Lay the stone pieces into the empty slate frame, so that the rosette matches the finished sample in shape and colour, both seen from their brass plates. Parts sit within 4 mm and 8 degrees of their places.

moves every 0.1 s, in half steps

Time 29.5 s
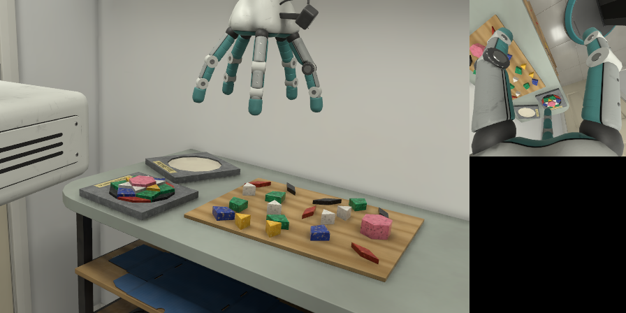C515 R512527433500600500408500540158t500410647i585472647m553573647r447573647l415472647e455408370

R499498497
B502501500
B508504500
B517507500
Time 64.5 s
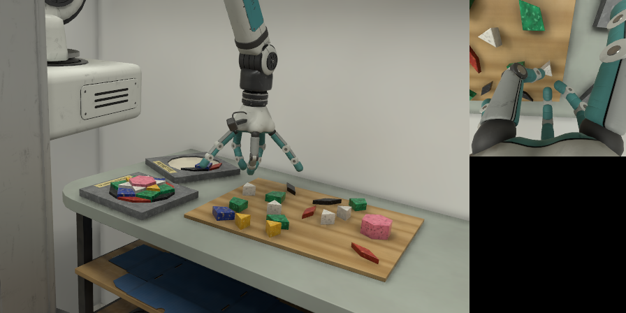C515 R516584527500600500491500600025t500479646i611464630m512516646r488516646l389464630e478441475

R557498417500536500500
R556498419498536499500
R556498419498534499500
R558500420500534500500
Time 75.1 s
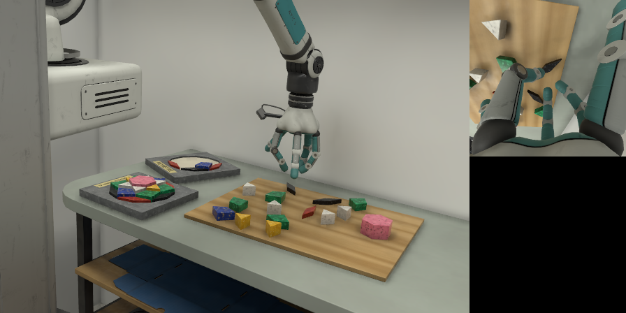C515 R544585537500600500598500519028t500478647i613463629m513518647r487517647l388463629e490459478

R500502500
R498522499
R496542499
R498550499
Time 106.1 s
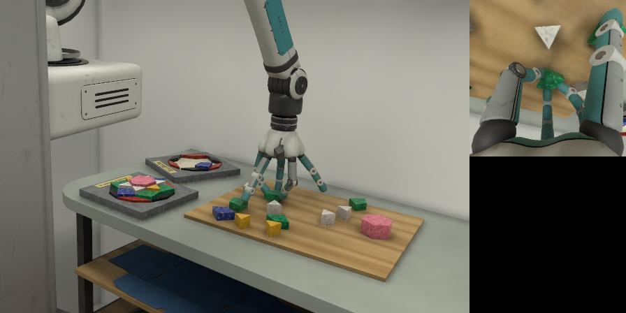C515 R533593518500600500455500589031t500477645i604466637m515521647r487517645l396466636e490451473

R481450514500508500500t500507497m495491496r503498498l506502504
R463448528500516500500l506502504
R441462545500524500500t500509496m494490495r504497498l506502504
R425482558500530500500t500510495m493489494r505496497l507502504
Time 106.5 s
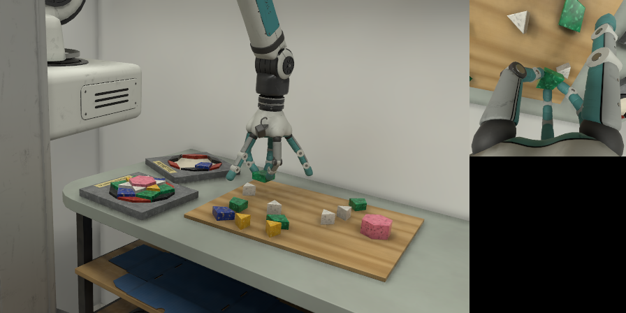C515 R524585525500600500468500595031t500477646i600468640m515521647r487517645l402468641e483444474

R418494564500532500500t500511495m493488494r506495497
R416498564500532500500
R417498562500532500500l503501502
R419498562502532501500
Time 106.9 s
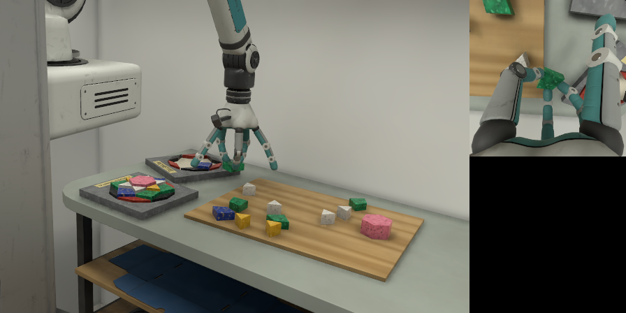C515 R508584538501600500489501599031t500477646i600468640m515521646r488517645l407470644e473444481

R421498563502532501500
R421498563499532502500
R419498562499532502500m493488494r505496498l499500499
R419498562502532501500
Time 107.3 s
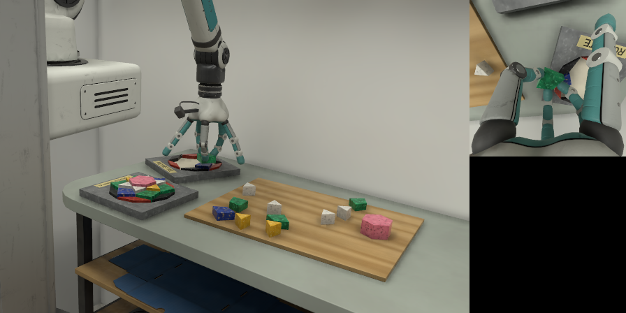C515 R488585554500600499517501599031t500477646i600468640m516521647r488517646l409470645e463447488

R425502558502532501500
R435506549502532501500r505496497l502501500
R456514534502528501500
R477518519502520501500
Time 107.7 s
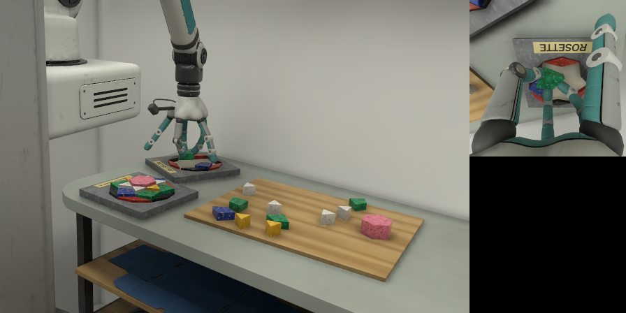C515 R475587564501600500538500593030t500477646i600468640m516520647r488517646l410471644e456452493

R491512505502510501500
hold
hold
hold
Rm492487493l501500501
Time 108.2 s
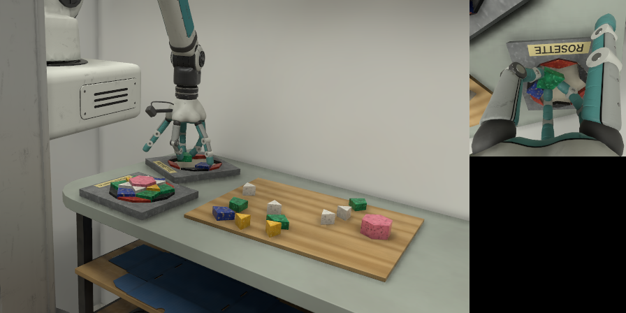C515 R475588565500600500540500592030t500477646i600468640m516520646r488517646l411471645e455454494

hold
hold
R503498497
hold
Rt501511495r504497498
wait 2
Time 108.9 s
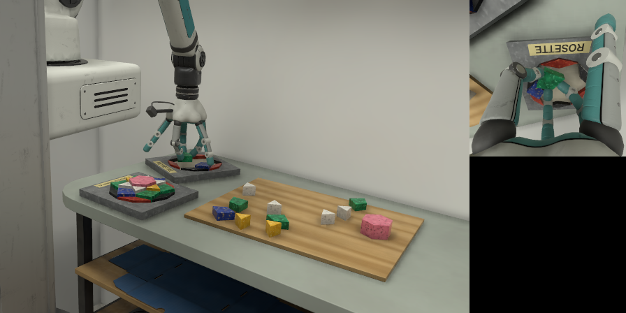C515 R475588565500600500540500592031t500477646i600468640m516520646r488517646l411471645e456454494

R503496497500490500500
R505498498500480500500
R506498500500474500500
R506502500500476500500
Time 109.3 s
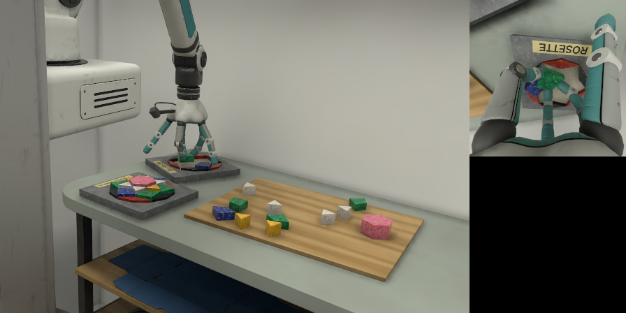C515 R476589565500600500526500597031t500477646i600468640m516520646r488517646l411471645e456454494

R504510500500486500500t501511494m491486492r503497498
R503518497
R501518496
R500514496
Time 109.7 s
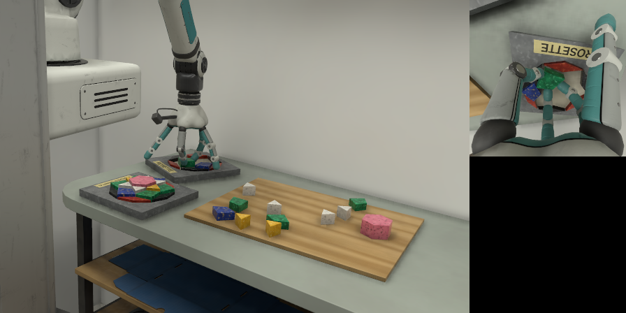C515 R476593565500600500522500597031t500477646i600468640m516520646r488518646l411471645e456457495

R499506491
R499500487500498500500t501508496m493489494r502498498
R499498491t500503499m498496499r501499500
R501500498t500499500m501500500r500501500
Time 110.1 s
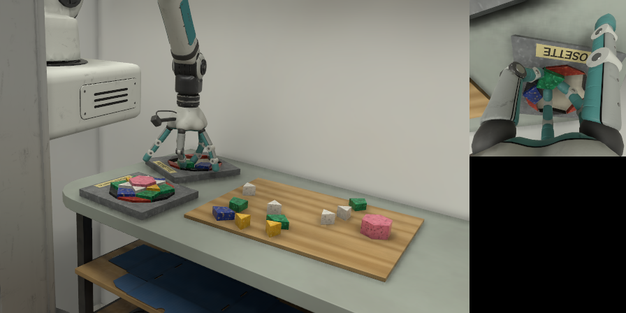C515 R476593563500600500522500598031t500477646i600468640m516521647r487518646l411471645e456457495

Rm501501500r500501500
Rr500501500
Rt500499500r499501500
Rt500497500m501502500r498503500
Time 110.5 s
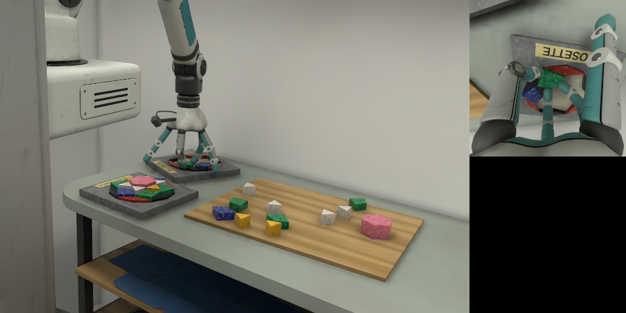C515 R476594564500600500522500598035t500475646i600468640m517522647r487519646l411471645e456457495

Rm502503500
R501496496500502500500
R501484496500510500500t500499500i506498496m500501499r497503500l489497494
R502468494502518501500t500498501i506498495m499500500l484495491
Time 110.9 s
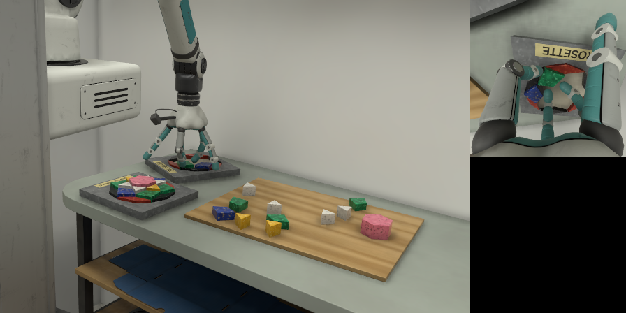C515 R476591564500600500526500596041t500472646i602467638m518524646r484522646l407470643e456456495

R509452482502528501500r498502501l482494489
R519446464500534500500i504499497l486495490
R532458442500538500500t500499500i510497491l491497493
R542478422499538502500l495498495
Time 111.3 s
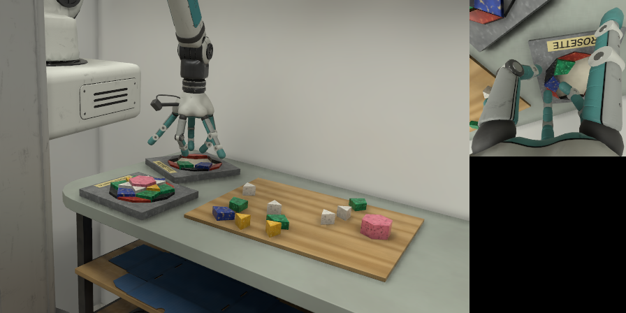C515 R480583557500600500547499588043t500471647i605466636m518524647r483524647l391464632e458446489

R548492413499538502500i507497493l497499497
R549496414500536500500i507498494l497499497
R548498413498536499500i507498494
R548498413498538499500i504499496
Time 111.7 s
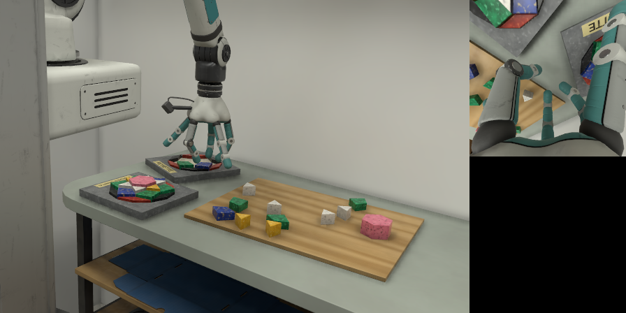C515 R490582538500600500570500571043t500470647i611464631m518524647r483524647l390464632e464438481

R548498413500538500500i502499498l496499497
R548498413500536500500
R548498413500536500500l498500498
R548500413498538499500l499500499
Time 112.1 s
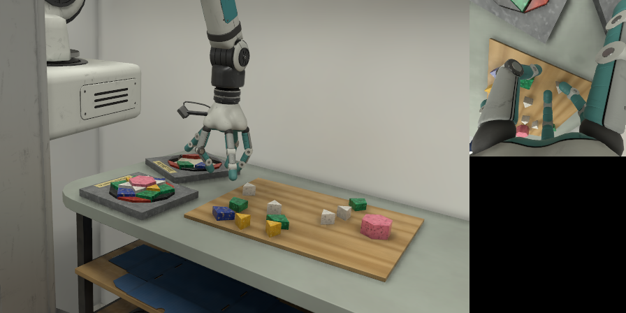C515 R502582517500600501589500545043t500470647i613463629m518524647r483524647l387464629e471433473

R543500420498538499500
R536502431500536500500
R529504449500530500500
R519504464498522499500
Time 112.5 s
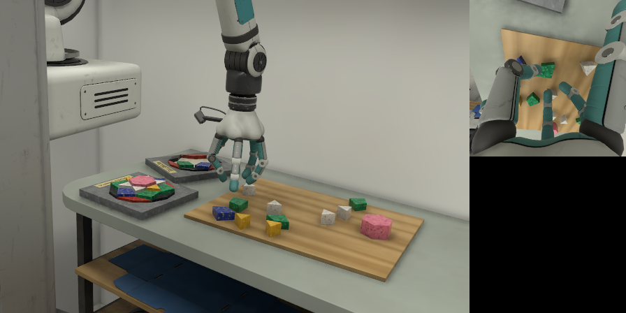C515 R509583504500600500598500522043t500470647i613463629m518524647r483524647l387464629e476431466

R509502482498512499500
R502500494
hold
hold
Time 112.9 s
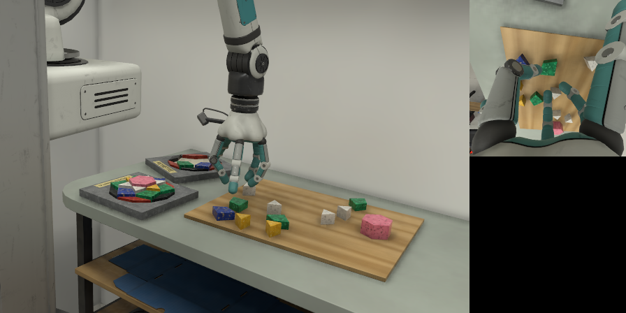C515 R510583503500600499598500518043t500470647i613463629m518524647r483524647l387464629e477431466

hold
hold
hold
R498498499
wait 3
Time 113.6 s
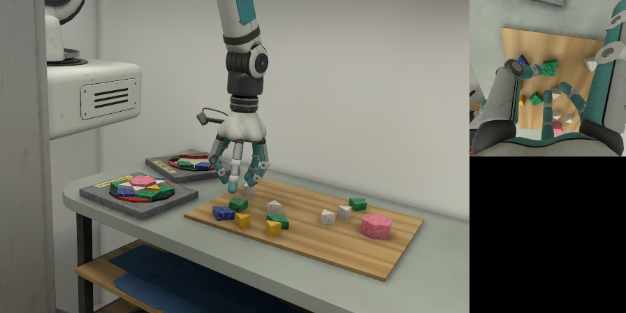C515 R510583503500600499598500518043t500470647i613463629m518524647r483524647l387464629e477431466

R499522497
R499546497
R501552498500502500500
R500544500t500502500m499498500r501498500
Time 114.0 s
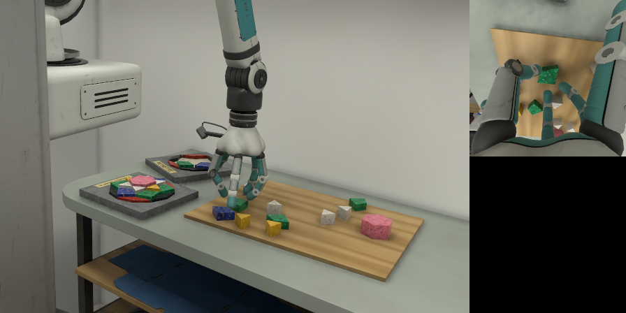C515 R510591503500600499598500518043t500470647i613463629m518524647r483524647l387464629e480437469

R499530497t500505500m497495500r503495500
R501516498t500505500
Rt500505500m497495500r503495500
R499500497t500505500m496495500r504495500
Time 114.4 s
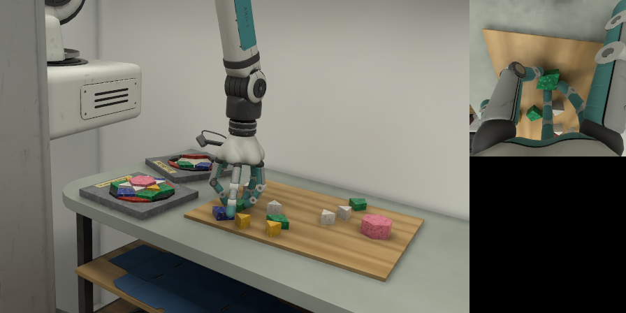C515 R510596503500600499598500518033t500475647i613463629m515520647r485519647l387464629e482440471

Rt500503499m498498499r502498499
Rt500507496i498501502m495495496r505494496l504501503
Rt500512493i495502505m493491493r507491493l506502505
Rt500513493i493502506m492490494r508490494l506502505
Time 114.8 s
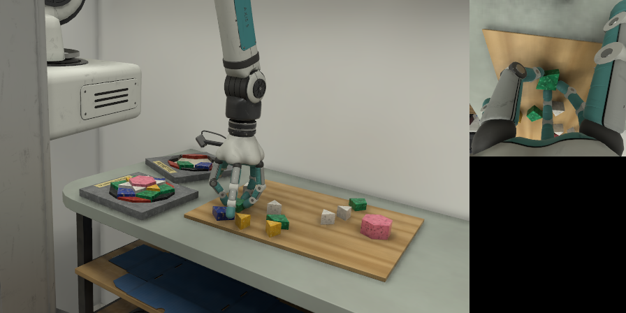C515 R510596503500600499598500518031t500476646i610464632m514519646r486519646l391465632e482440471

R500496500i493502506m493491495l506502505
R501482498i494502505l506502505
R499466502t500510495i494502505m494493496r506492495l506502505
R494452521t500508496i494502504m495494497r505493496l506502504
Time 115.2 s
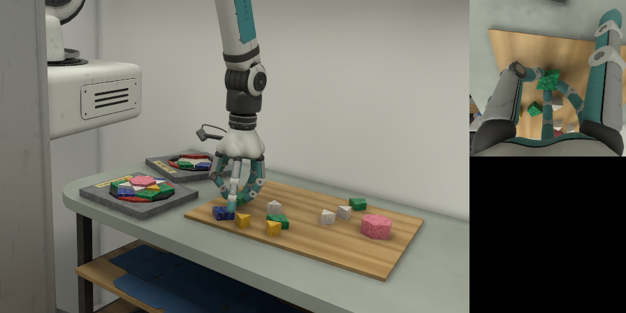C515 R509591504500600499598500518031t500477646i603467638m514519646r486519647l397467638e481438470

R488446545500502500500l506502504
R482462572500504500500t500510495m494493496r506492495l507502504
R478482592500504500500t500512495i496501502m493492495r507491495l507502504
R475496600500504500500t500512494i495502503m492491495l507502504
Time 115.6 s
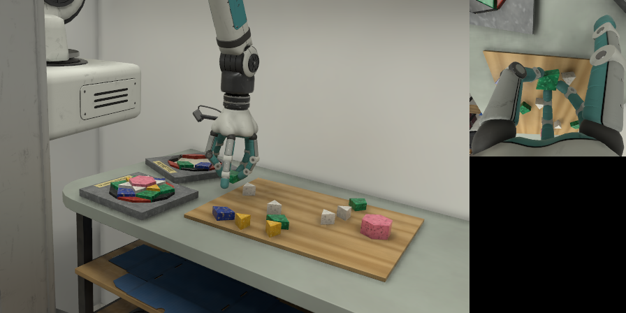C515 R505584521500600499599500515031t500477646i598468641m514519646r486519646l405469642e474436473

R475498600502506501500i494502503l507502503
R476498598i495502503
R476498598502504501500
R476498598502506501500i496501502r507490494
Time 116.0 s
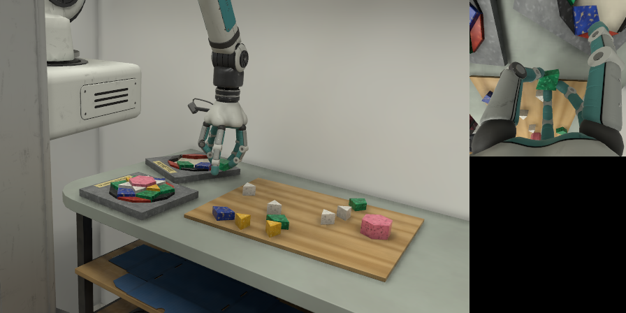C515 R500585543500600499599500511031t500477646i592470644m514519646r486519647l411471645e470444483

R475498600
R477498601501504498500
R478498599501506498500
R479500591502506501500
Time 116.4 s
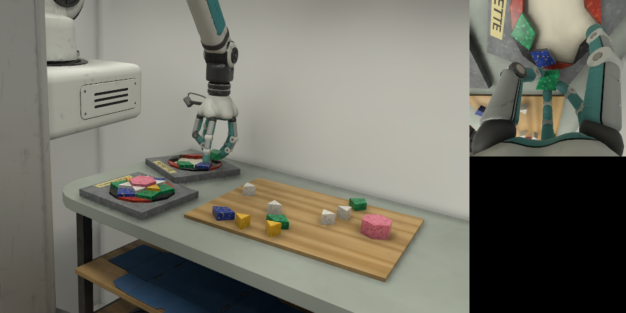C515 R495585566500600499600500507031t500477646i590471645m514519646r486519646l411471645e465456491

R481506581502504501500
R487514555
R493518529502502501500
R498510510
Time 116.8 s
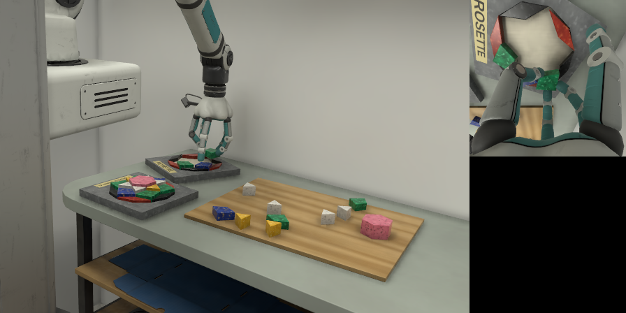C515 R492588577500600499600500505031t500477646i590471645m514519646r486519646l411471645e463468497

hold
hold
R501498496
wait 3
R501498496
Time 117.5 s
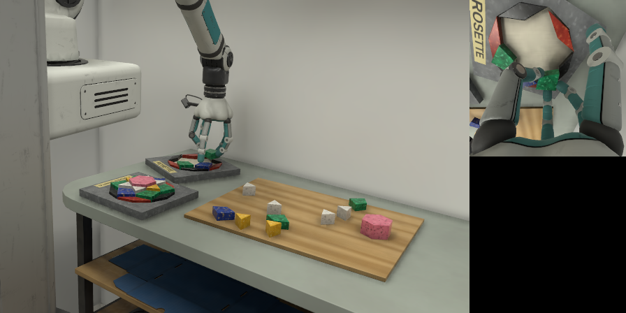C515 R492588577500600500600500505031t500477646i590471645m514519646r486519646l411471645e463468497

hold
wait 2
R501502496500502500500
R501508496
R501514496
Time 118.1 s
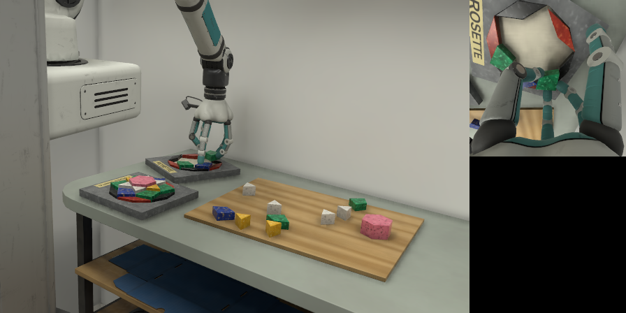C515 R492590576500600500600500504031t500477646i590471645m514519646r486519646l411471645e464469497

R501516498
R501514498
R501508496501502498500
R506504496501506498500
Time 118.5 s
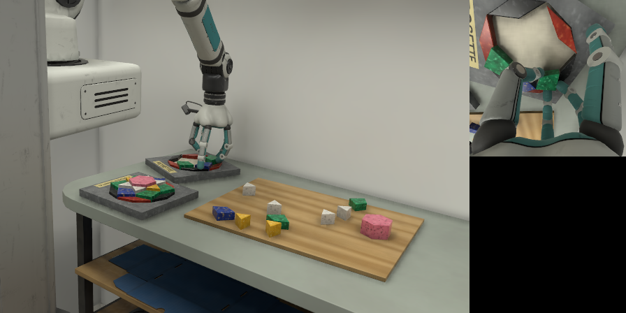C515 R493593576501600500600499503031t500477646i590471645m514519646r486519646l411471645e464471498

R510500496500508500500t500509496m494494496r506493496
R510500496t500503499m498498499r502498499
R503500497502502501500t500499500m501500500r500501500
Rm501501500
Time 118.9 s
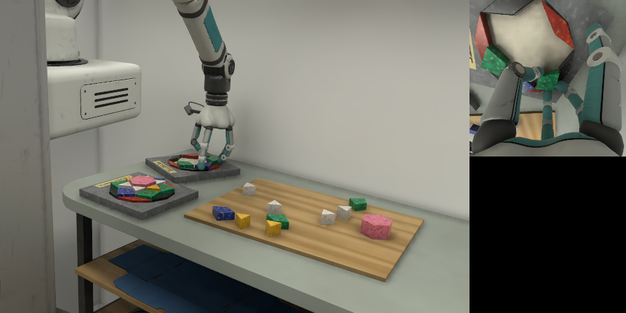C515 R494593576500600500600500500033t500475647i590471645m515519647r485519647l411471645e464472498

Rt500500499r499501500
Rt500500499m500501500r499501500
Rt500497500i503499499m502503500r497504500l497499499
Rt500496500m502504500
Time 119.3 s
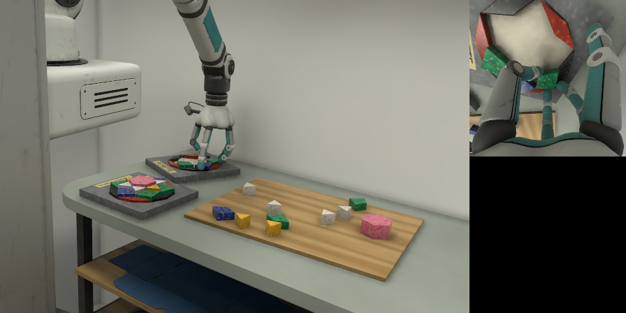C515 R494593576500600500600500500037t500473646i591470644m516521646r484521646l410471644e464472498

R501496496t500497500m503505500r497505500
R501480496500504500500t500499500
R504462495500508500500t500499500i505499497r498503500l495498497
R523448481500512500500t500498500i510497494m501502500l488496493
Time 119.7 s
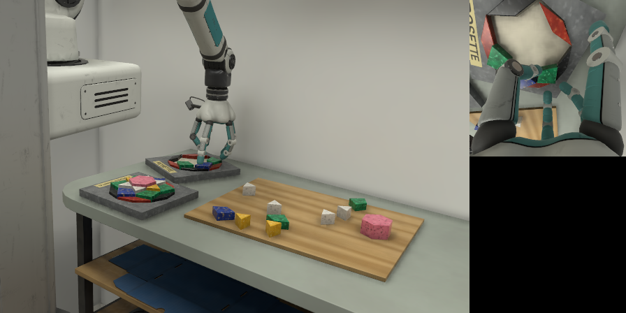C515 R495588576500600500600500496045t500471646i595469643m518525646r482525646l406469643e464469497

R546444465500514500500t500497500i514495490l485495490
R570460448500516500500i513496490l485495490
R583484438499516502500i508497493l490497492
R590496437499514502500i507498494l493498495
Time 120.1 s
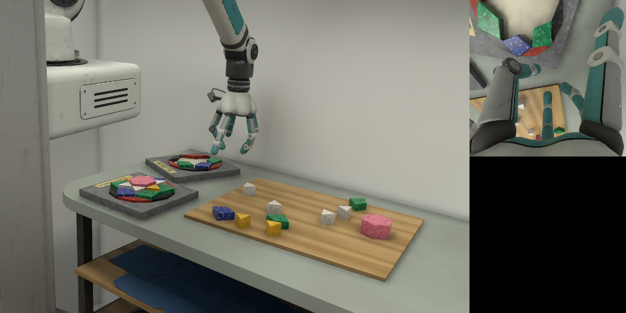C515 R510582564500600500599500484048t500468646i606466635m519526646r481526646l390464632e471460491

R590498437500514500500
R589498434501516498500i506498495l498499498
R590498432500516500500
R589498434500514500500
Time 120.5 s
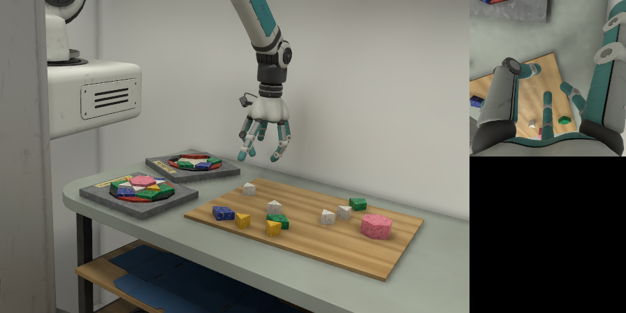C515 R530582551500600501596501473048t500468646i611464631m519526646r481526646l388463630e481458484

R589498434498514499500
R589498434498516499500i501500499
R588498436500516500500
R588498436501514498500
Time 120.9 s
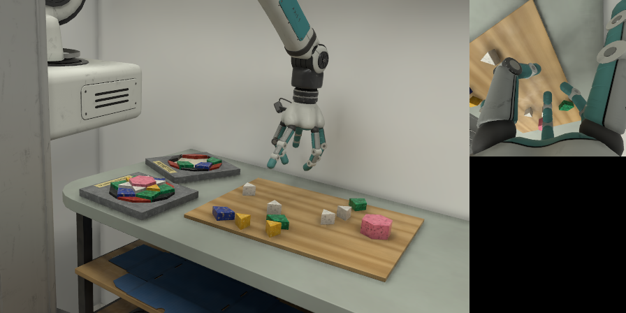C515 R549582537499600500592501462048t500468646i612464630m519526646r481526646l388463629e491460477

R588498436501514498500
R589498434500516500500
R586498435498516499500
R582498440499514497500
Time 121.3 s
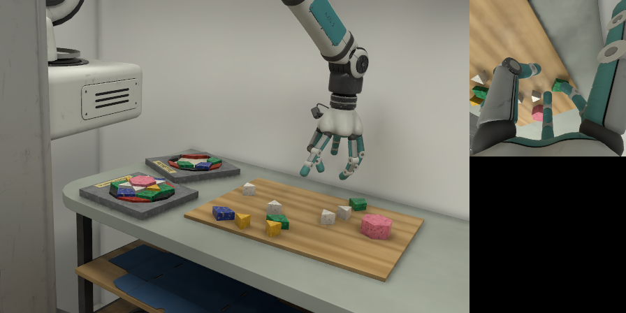C515 R567582525500600500588500453048t500468646i613464629m519526646r481526646l388463629e500465470

R574502445500514500500
R556504456500512500500
R537506472501510498500
R516502487
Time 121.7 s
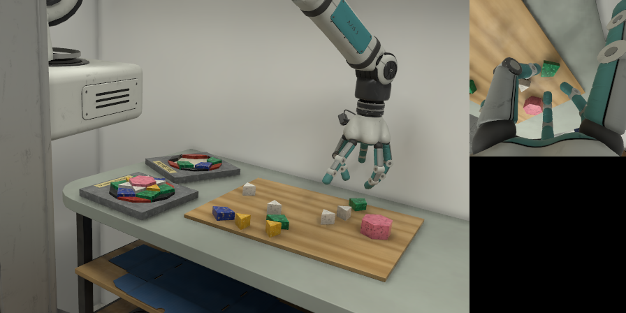C515 R580583515500600500583500444048t500468646i613464629m519526646r481526646l388463629e506471465

hold
hold
hold
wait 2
R496496500
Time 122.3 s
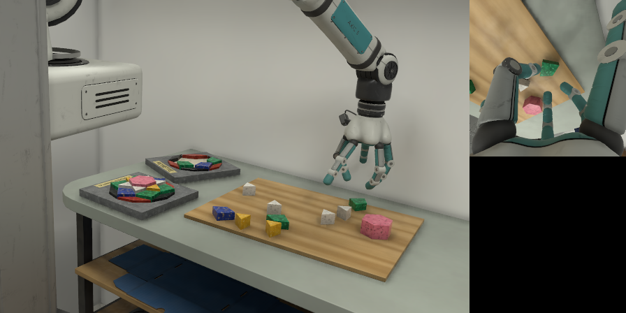C515 R580583515500600500583500444048t500468646i613464629m519526646r481526646l388463629e506471465

hold
hold
hold
R496522499
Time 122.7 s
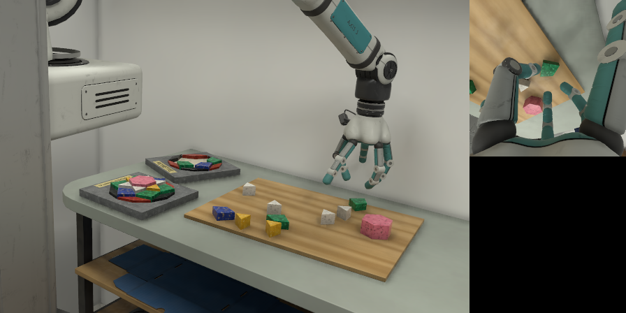C515 R580583515500600500583500444048t500468646i613464629m519526646r481526646l388463629e506471465

R496544500
R496552500
R498544499t500501500m499499500r501499500
R499530497t500504500m497496500r503497500
